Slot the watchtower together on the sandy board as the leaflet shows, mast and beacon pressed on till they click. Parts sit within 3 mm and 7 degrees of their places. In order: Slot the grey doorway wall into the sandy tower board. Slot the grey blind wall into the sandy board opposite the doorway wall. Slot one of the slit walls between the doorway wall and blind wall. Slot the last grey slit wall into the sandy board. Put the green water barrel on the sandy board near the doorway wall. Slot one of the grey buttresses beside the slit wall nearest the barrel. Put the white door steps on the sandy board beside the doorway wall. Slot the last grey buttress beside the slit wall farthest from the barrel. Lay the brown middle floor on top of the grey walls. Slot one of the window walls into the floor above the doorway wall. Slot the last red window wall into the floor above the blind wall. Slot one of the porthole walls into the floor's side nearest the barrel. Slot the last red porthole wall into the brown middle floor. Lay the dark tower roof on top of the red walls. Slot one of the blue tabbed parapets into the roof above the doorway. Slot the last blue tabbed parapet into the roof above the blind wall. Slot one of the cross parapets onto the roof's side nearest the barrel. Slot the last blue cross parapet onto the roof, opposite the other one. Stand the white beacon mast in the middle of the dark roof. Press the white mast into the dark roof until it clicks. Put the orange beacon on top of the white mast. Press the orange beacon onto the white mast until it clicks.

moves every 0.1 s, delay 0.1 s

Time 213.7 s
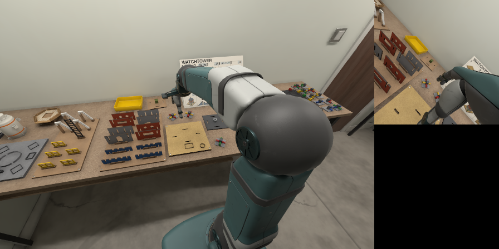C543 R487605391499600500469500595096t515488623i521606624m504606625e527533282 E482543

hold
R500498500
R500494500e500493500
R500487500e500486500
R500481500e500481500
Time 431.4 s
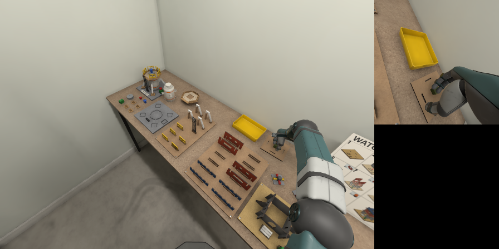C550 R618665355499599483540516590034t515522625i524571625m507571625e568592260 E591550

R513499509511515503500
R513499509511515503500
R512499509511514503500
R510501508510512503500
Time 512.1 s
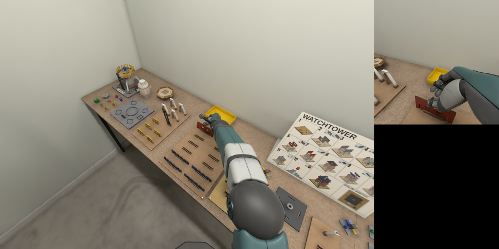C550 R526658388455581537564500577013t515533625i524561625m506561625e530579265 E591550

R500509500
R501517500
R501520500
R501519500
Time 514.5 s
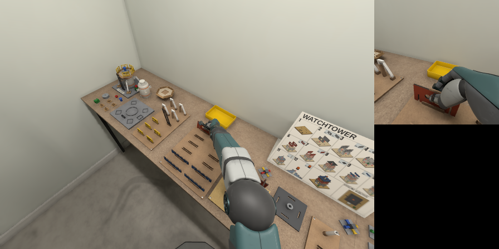C550 R526670388455581538564500577000t516542623i523554625m506553625e531586268 E591550

hold
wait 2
R499499499
hold
hold
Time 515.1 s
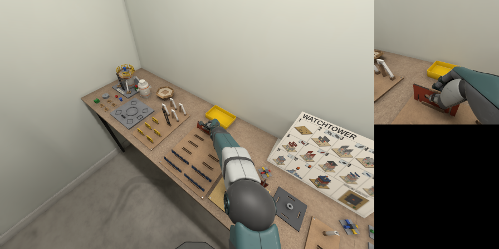C550 R526670388455581538564500577000t516541623i524554625m507553625e531586268 E591550

R499491499
R499481499t506542473
R501472499
R505469498500501500500
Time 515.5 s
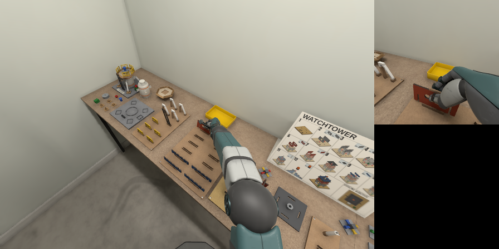C550 R526665388455581538564500577000t516541624i524554625m507553625e531582266 E591550

R513471497500502500500
R521476494500503499500
R531475491501504499500
R538472490501505499500
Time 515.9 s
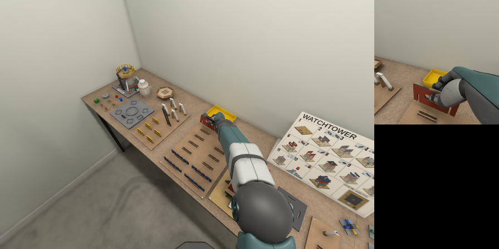C550 R531654387456581539566499575000t516541624i524554625m507553625e533576263 E591550

R541469489501505499500
R542470489501505498500
R542470489501505498500
R540472490501505499500
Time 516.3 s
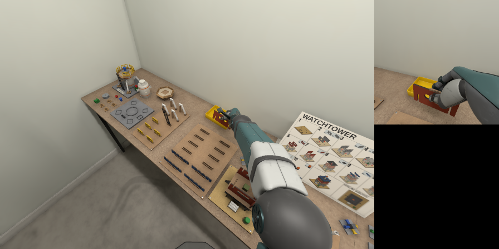C550 R549642383461581544571497570000t516541624i524554625m507553625e538567257 E591550

R531478492501504499500
R521485494500503499500
R511492497
hold
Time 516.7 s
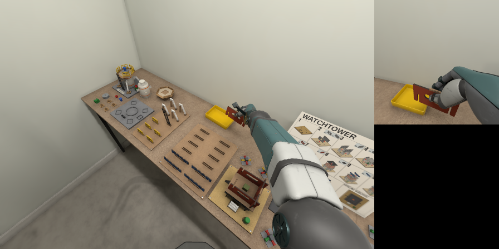C550 R562632379465581547575495565000t516541624i524554625m507553625e542562253 E591550

hold
hold
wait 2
B497500498
B493500494
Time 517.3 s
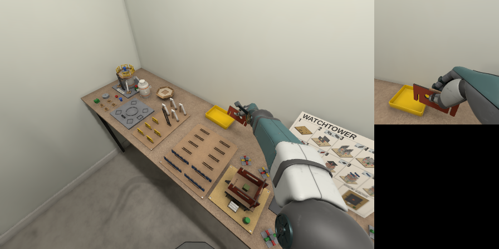C550 R563631379465581547576495565000t516541624i524554625m507553625e542562253 E591550

B488500490
B483500486
B478500482
B473500478
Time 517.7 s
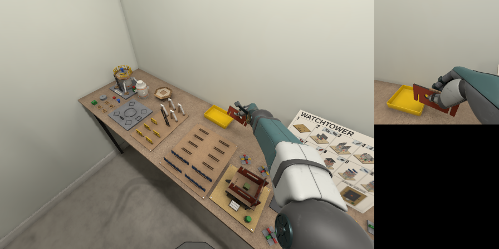C550 R563631379465581547576495565000t516541624i524554625m507553625e542562252 E591550

R500500499 B468501474
B463501470
Rt505541473m497477484 B459501467
R500499500 B455501464
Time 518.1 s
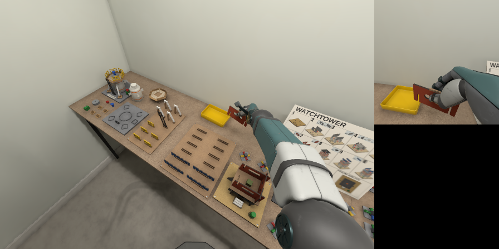C550 R563632379465581547576495565000t516541624i524554625m507553625e541562252 E591550

B451502458
B447502454
B444502452
B441503450
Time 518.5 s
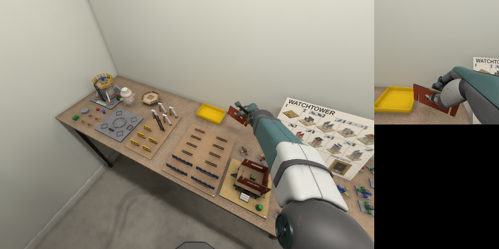C550 R563631379465581547576495565000t516541624i524554625m506553625e543562253 E591550

B438503447
R501500499 B435503446
B433503444
B430504440
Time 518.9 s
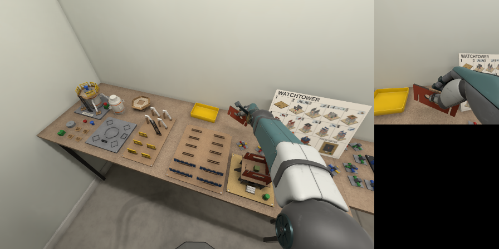C550 R564631379465581547576495565000t516541624i524554625m506553625e541562252 E591550

B428504439
B427504439
B427505438
B427505438
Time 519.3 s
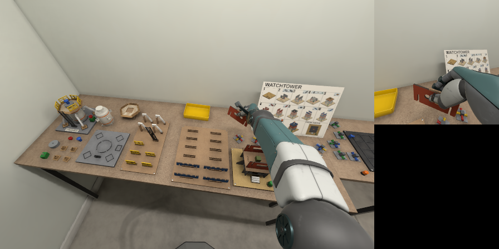C550 R564631379466581547576495565000t516541624i524554625m506553625e541562252 E591550

B426505439
B426505440
B426505439
B427505440
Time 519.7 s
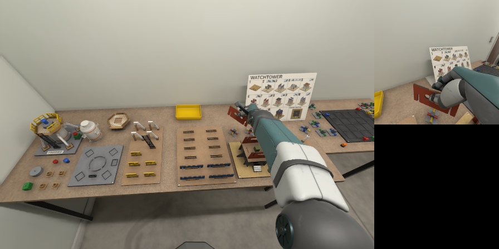C550 R564631379466581547576495565000t516541624i524554625m506553625e541562252 E591550

B428505440
B430504442
B431504445
B433504445
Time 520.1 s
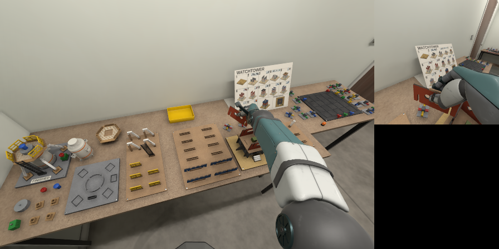C550 R564631379466581547576495565000t516541624i524554625m506553625e543562253 E591550

B436504446
B439503450
B442503454
B445503456
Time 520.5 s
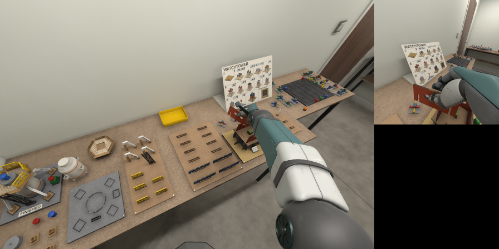C550 R564631379465581547576495565000t516541624i524554625m506553625e541562252 E591550

R500500500 B448502459
B452502463
B456502465
B461502469
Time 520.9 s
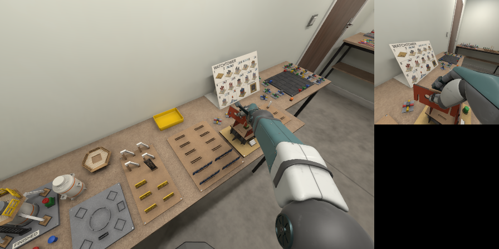C550 R564631379466581547576495565000t516541624i524554625m506553625e542562252 E591550

Rt505541474m497476483 B465501475
R500500500 B470501479
B474501482
R500499500 B479500485
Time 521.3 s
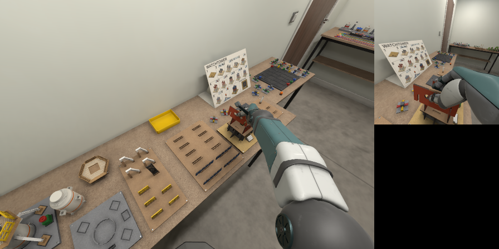C550 R564631379466581547576495565000t516541624i524554625m506553625e543562253 E591550

B484500490
B489500492
B494500495
hold
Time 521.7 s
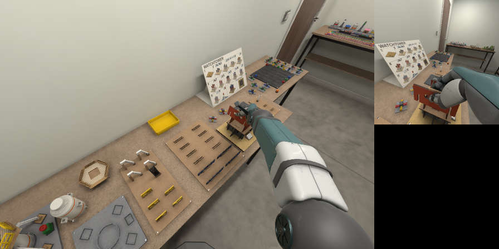C550 R563631379465581547576495565000t516541624i524554625m506553625e543562253 E591550

R500500500
hold
hold
hold
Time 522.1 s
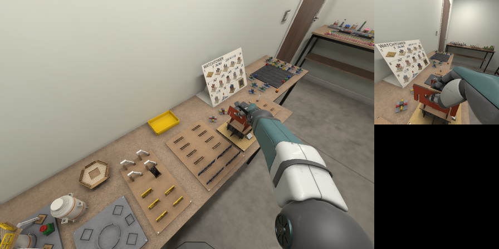C550 R563631379465581547576495565000t516541624i524554625m506553625e543562253 E591550

hold
hold
hold
R506501505
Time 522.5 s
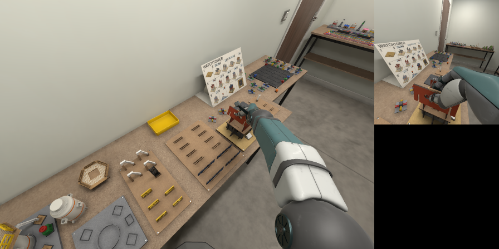C550 R563631379465581547576495565000t516541624i524554625m506553625e543562253 E591550

R513503510500500499500
R516507513501500498500
R514508512501500498500
R509508507
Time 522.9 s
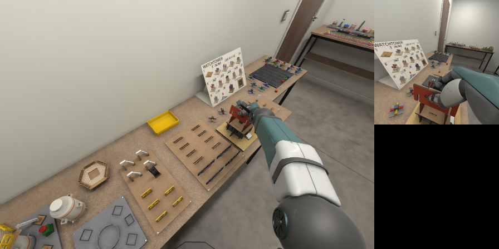C550 R568634383467582547576493565000t516541624i524554625m506553625e545568257 E591550

R504508502
R501505500
hold
hold
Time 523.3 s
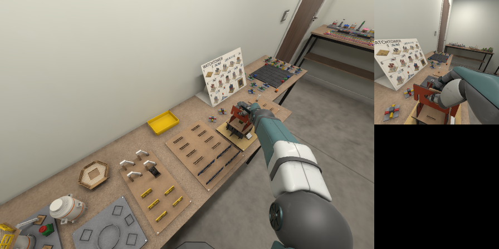C550 R570636385468582547576492565000t516541624i524554625m506553625e546570258 E591550

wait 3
Rt504540475
hold
hold
R501500500499499499500
R502501501497498498500
R501502501
hold
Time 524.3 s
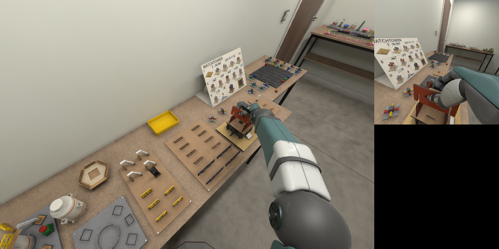C550 R570637385468583545575492566000t516541624i524554625m506553625e546571258 E591550

R500501499
R500502499
R500502500
R500502500
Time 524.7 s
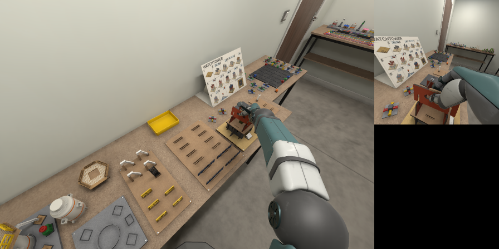C550 R570637385469584545575493566000t516541624i524554625m506553625e546571259 E591550

R499501501
hold
R499500501500499499500
hold
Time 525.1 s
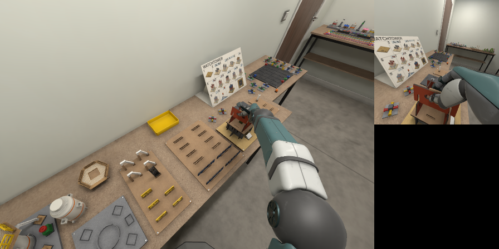C550 R570638385468584545575493566000t516541624i524554625m506553625e546572259 E591550

R500502500500500500500
hold
R500503500
R500503499
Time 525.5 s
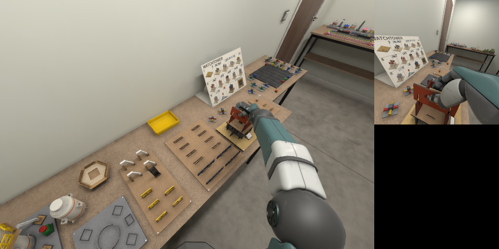C550 R570638386469584545574492567000t516541624i524554625m506553625e546572259 E591550

R500503498502500500500
R501502497504500499500
hold
R500500499501500500500
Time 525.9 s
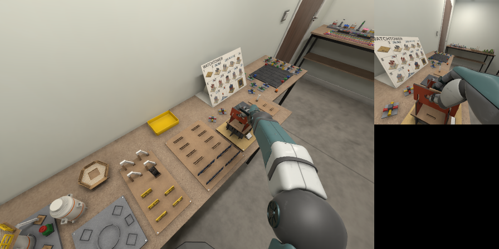C550 R570640385469583547574490566000t516541624i524554625m506553625e546571259 E591550

hold
hold
R501502500499500500500
R501506501498500500500
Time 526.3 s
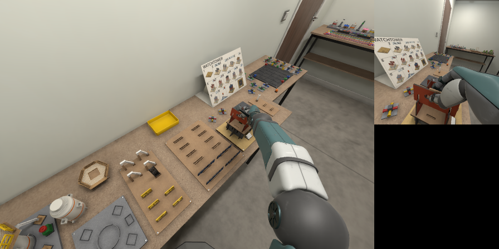C550 R570640385469582547574490566000t516541624i524554625m506553625e546571259 E591550

R501508501
R501508501
R501507500
R501506500
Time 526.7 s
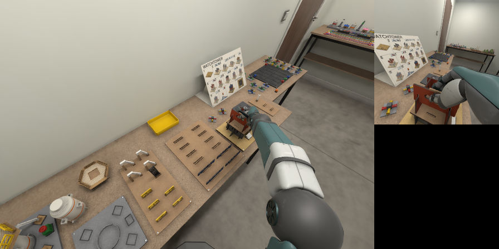C550 R570643385469583546574490566000t516541624i524554625m506553625e546573260 E591550

R501504500
R501502500
hold
hold
hold
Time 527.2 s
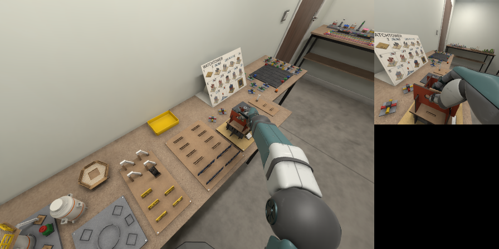C550 R570644385469583547574490566000t516541624i524554625m506553625e547574260 E591550

R501501500500501501500
hold
R501502501
hold
R501502500
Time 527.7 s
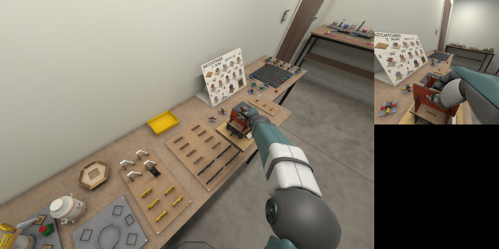C550 R571645386469583547575491566000t516541624i524554625m506553625e547574260 E591550

R501503500
hold
R500503500
R500503500
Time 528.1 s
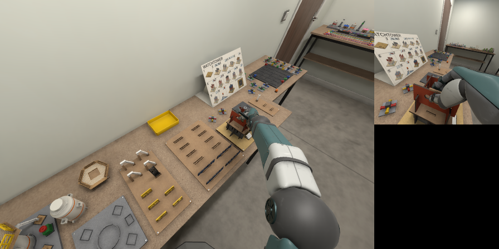C550 R571645386469583547575491566000t516541624i524554625m506553625e547574261 E591550

R500503500
R500503500
hold
R500503500
hold
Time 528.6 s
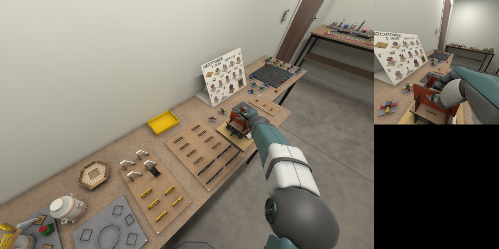C550 R571646386469583547575491566000t516541624i524554625m506553625e547575261 E591550

hold
hold
hold
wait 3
R500502501
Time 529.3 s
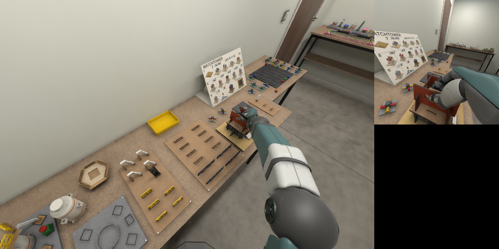C550 R571646386469583547575491566000t516541624i524554625m506553625e547575261 E591550

hold
hold
R500501500
R500502500
hold
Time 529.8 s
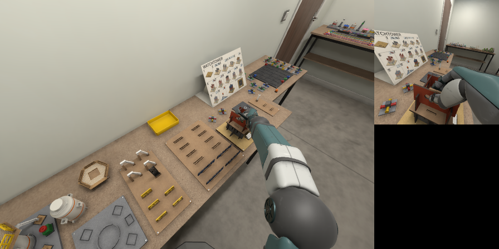C550 R571647386469583547575491566000t516541624i524554625m506553625e547575261 E591550

R500502500
R500502500t504539476m497476482
hold
hold
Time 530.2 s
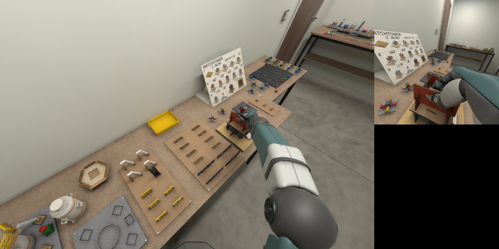C550 R571647386469583547575491566000t516541624i524553625m506553624e547575261 E591550

hold
R500504500502501500500
R500506499503501501500
R500508499502501501500
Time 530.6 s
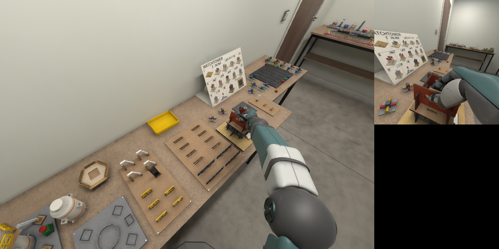C550 R570649386469581549576490565000t516541624i524553625m506552624e547575261 E591550

R500508500
R500509500
R500510500
R500510500
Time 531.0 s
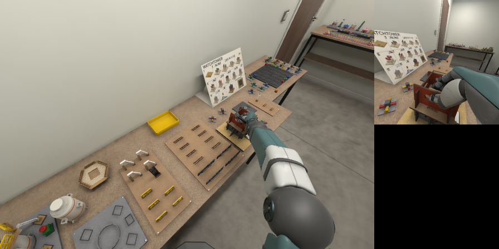C550 R570651386469581550576490564000t516541624i524553625m506552624e547577262 E591550

R500509500
R500508500
R500508501
hold
